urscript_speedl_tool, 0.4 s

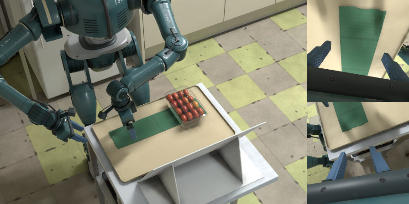R -321 1452 1231, 59 78 21, 31 2 -95, 50. L -150 1483 1298, 12 99 8, -33 -3 95, 110. Base. Camera 2326, -3 72 69, 100 4 0

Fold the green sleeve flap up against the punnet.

speedl(in_tool([-0.051, 0.034, -0.052, 0.14, 0.07, -0.24]), a=5) # right
rq_move(140) # right
speedl(in_tool([0.061, -0.004, 0.018, 0.02, -0.08, -0.28]), a=5) # left
rq_move(0) # left
set_base([0.000, 0.000, 0.000])
